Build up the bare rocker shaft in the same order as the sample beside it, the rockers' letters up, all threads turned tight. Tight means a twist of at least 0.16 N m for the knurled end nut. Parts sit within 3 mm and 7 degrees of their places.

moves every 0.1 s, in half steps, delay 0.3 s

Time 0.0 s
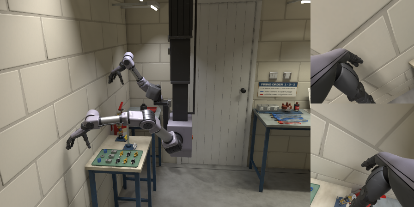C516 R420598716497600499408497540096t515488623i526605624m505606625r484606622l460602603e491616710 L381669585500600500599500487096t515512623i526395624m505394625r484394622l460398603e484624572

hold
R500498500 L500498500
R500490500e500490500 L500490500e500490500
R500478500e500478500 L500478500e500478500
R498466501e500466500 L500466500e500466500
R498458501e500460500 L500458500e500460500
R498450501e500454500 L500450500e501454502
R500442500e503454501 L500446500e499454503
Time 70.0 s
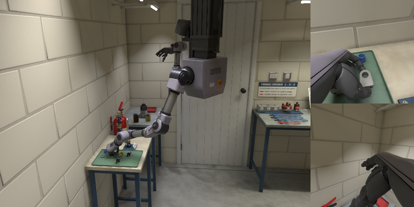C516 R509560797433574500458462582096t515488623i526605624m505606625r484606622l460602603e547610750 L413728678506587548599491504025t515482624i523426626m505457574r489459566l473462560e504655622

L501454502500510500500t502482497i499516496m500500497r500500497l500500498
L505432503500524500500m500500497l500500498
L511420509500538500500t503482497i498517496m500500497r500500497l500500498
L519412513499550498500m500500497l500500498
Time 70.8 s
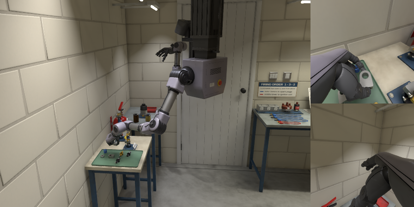C516 R509560797433574500458462582096t515488623i526605624m505606625r484606622l460602603e547610750 L416707680520588543596491474023t513481624i523430626m505456567r488459559l473462554e499649609

L532400525499566498500t502489498i499511497l500499499
L532400525501566497500m500499499r500499499l500499499
L531404523501564497500
L528414528501562497500t503486498i499513497l500499499
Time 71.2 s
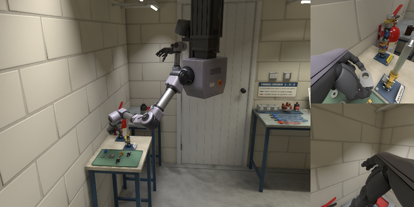C516 R509560797433574500458462582096t515488623i526605624m505606625r484606622l460602603e547610750 L424688684537588530574491434024t514482624i523430626m505456563r488458556l473461552e488637601

L530426539501564497500t503484497i499515496
L533442554502558499500
L535460566500546500500
L527480563499534498500
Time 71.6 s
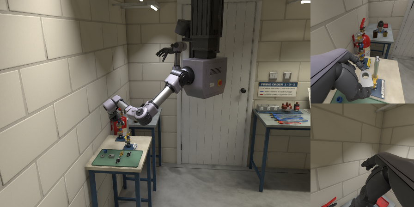C516 R509560797433574500458462582096t515488623i526605624m505606625r484606622l460602603e547610750 L431667690548588507532491406024t515482624i523430625m505455563r488457556l472460551e476631610

L519492551499524498500
L509500528
L503500509
hold
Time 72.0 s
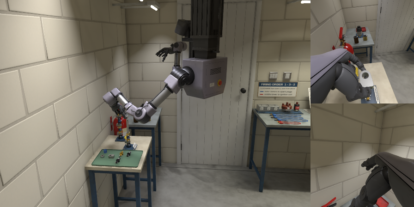C516 R509560797433574500458462582096t515488623i526605624m505606625r484606622l460602603e547610750 L437662702548587495505491401024t515482624i523430625m505455563r488457556l472460551e474637630

L500500500500500500500
L500502500
L500510500500498500500
L498520501500496500500
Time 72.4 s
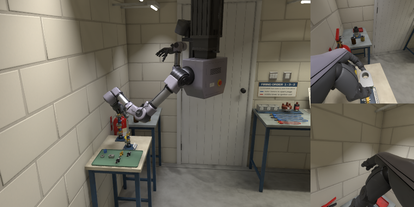C516 R509560797433574500458462582096t515488623i526605624m505606625r484606622l460602603e547610750 L437662703548588494504491401024t515482624i523430625m505455563r488457556l472460551e475638632

L498526501500496500500
L498532501
L500542500
L501556502t502485498
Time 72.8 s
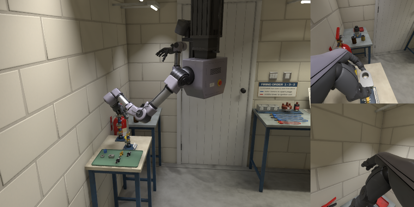C516 R509560797433574500458462582096t515488623i526605624m505606625r484606622l460602603e547610750 L437665703548587495506491401024t515482624i523430625m505455563r488457556l472460551e475638632

L500572500
L500584500
L500586500
L500580500t503486498i499514497
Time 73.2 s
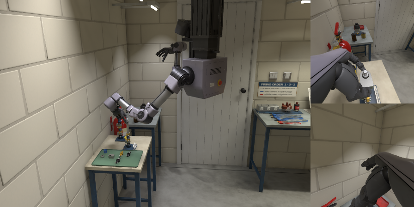C516 R509560797433574500458462582096t515488623i526605624m505606625r484606622l460602603e547610750 L437675703548587495506491401024t515482624i523430625m505455563r488457556l472460551e478641634

L500560500t503487498i499513497
L500538500
L500516500t502488498i499512497
L500506500t502489498i499511497
